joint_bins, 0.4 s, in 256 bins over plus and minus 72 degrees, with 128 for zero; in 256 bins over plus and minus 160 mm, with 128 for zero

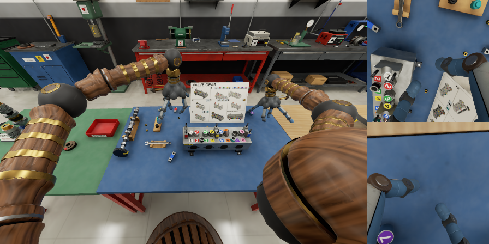R joints 75 87 -100 57 81 -94 -128, 528 -863 49, -30 -12 -95, -36 93 0, 46, tips 0 -33 179, 146 0 157, 0 33 179, -145 0 158. L joints 1 95 -86 77 94 -95 -66, 667 -186 221, 0 0 -100, 79 61 0, 42, tips 0 31 179, 146 0 157, 0 -31 179, -146 0 157. Torso joints 267. Base. Head -20 45. Camera 113 -33 694, 66 -24 -71, -35 -94 0

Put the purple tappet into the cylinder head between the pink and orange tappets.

128 131 131 129 130 125 135 60 128 128 128 128 128 128 128 128 128 128 128 129 128 128 128 128 128 128 128 56 128 128 128 128 128 128 128 128 128 128 128 128 131 128 128 128 128 128
